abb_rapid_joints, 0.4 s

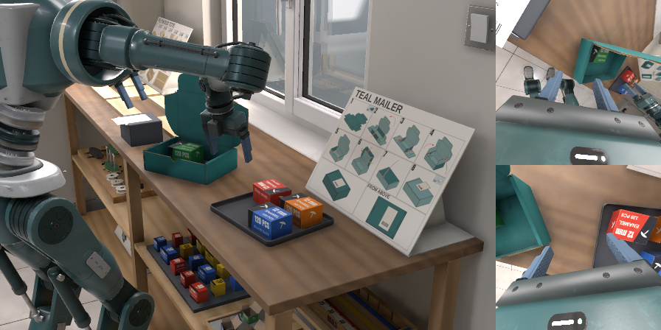R joints 71 72 -96 125 57 -66 60, 390 -296 116, 26 -1 -97, -1 -100 1, 101. L joints 84 48 -98 99 105 -55 46, 473 123 175, 2 -51 -86, 5 -86 51, 58. Torso joints 399. Base. Camera -821 -1225 669, 76 55 -36, 58 -81 -1
T_ROB_R: MoveAbsJ [71.1,72.3,-95.7,124.5,57.3,-66.4,60.2], vmax, fine, tool0;
T_ROB_R: g_MoveTo 101.2;
T_ROB_L: MoveAbsJ [83.8,48.1,-98.0,98.7,105.4,-54.5,46.1], vmax, fine, tool0;
T_ROB_L: g_MoveTo 57.9;
Set_torso [398.5];
Set_base [0.0,0.0,0.0];

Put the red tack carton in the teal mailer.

T_ROB_R: MoveAbsJ [68.5,81.5,-94.5,121.4,58.1,-63.3,63.4], vmax, fine, tool0;
T_ROB_L: MoveAbsJ [83.8,48.1,-98.0,98.7,105.4,-54.5,46.2], vmax, fine, tool0;
